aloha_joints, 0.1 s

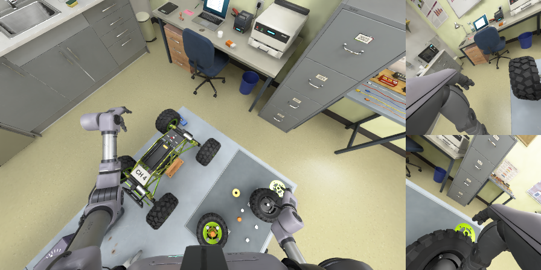R joints -50 22 100 -34 -37 91, 150 -444 899, 0 0 -100, 68 -73 0, 96, tips 15 -11 123, 26 104 125, 5 106 125, -11 40 66, -27 38 60. L joints 22 22 82 23 -67 -3, 593 424 1073, 0 0 -100, -100 0 0, 96, tips 15 12 123, 26 -105 124, 5 -106 125, -16 -106 122, -40 -102 103. Torso joints 686. Base. Camera 216 -2 1773, 36 -1 -93, -4 -100 0
[0.375, 0.378, 1.434, 0.397, -1.174, -0.054, 1.00, 0.015, 0.012, 0.123, 0.026, -0.105, 0.124, 0.005, -0.106, 0.125, -0.016, -0.106, 0.122, -0.040, -0.102, 0.103, -0.868, 0.382, 1.745, -0.586, -0.643, 1.589, 1.00, 0.015, -0.011, 0.123, 0.026, 0.104, 0.125, 0.005, 0.106, 0.125, -0.011, 0.040, 0.066, -0.027, 0.038, 0.060, 0.686, 0.000, 0.000, 0.000]

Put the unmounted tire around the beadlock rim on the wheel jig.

[0.375, 0.379, 1.434, 0.396, -1.174, -0.054, 1.00, 0.015, 0.012, 0.123, 0.026, -0.105, 0.124, 0.005, -0.106, 0.125, -0.016, -0.106, 0.122, -0.040, -0.102, 0.103, -0.918, 0.363, 1.801, -0.616, -0.659, 1.600, 0.99, 0.015, -0.012, 0.123, 0.026, 0.106, 0.124, 0.005, 0.106, 0.125, -0.011, 0.040, 0.066, -0.027, 0.038, 0.059, 0.686, 0.000, 0.000, 0.000]
